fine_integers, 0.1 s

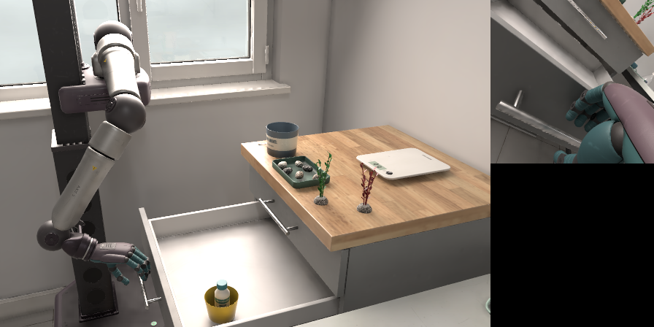R 18 -421 54, 36 -13 -92, 91 -15 38, 41, tips 15 19 124, 21 74 125, 4 74 125, -12 74 122, -27 77 109. Camera -48 -1461 823, 31 86 -40, 94 -34 0
1753,-42148,5423,21340,17905,2816,4051,1543,1875,12447,2115,7433,12510,423,7420,12539,-1238,7376,12203,-2718,7744,10942

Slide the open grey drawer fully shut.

4451,-42576,2970,21314,17904,2765,3301,1543,2275,12447,2115,7033,12510,423,6920,12539,-1238,6776,12203,-2718,7344,10942
